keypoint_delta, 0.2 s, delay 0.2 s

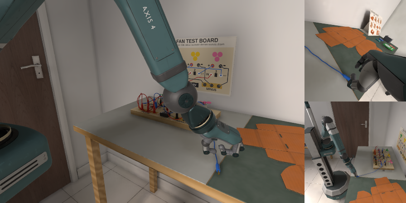R 180 309 447, 4 95 30, 99 1 -16, 11, tips 17 29 107, 17 66 108, 6 44 75. Base. Camera 364, -1 31 95, 100 3 0

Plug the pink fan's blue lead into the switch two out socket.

R499529498507500498498500500t500499500i500500500m500500500 B500500500
